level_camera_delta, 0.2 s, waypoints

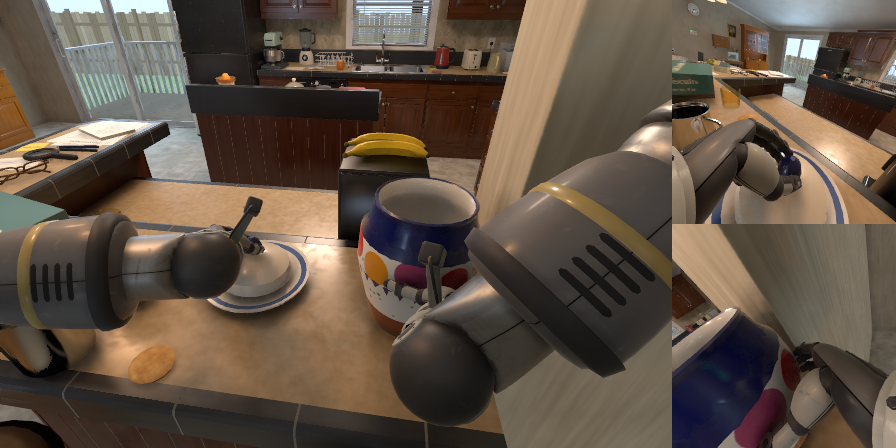R 126 310 328, -26 41 88, 96 24 17, 81, tips 12 -22 97, 17 103 96, 3 98 100, -10 95 99, -24 92 83. L -144 339 457, 42 64 64, 83 1 -55, 22, tips 13 -20 104, 19 -55 105, 4 -55 105, -8 -36 47, -18 -35 43. Camera 1526, 0 55 84, 100 0 0

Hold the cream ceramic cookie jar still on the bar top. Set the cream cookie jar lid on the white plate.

R500500502500500500500t501501500i500497502m500499500r500500500l500501500 L500506500499500500485t503474491i499512496m500513494r500500500l500500500
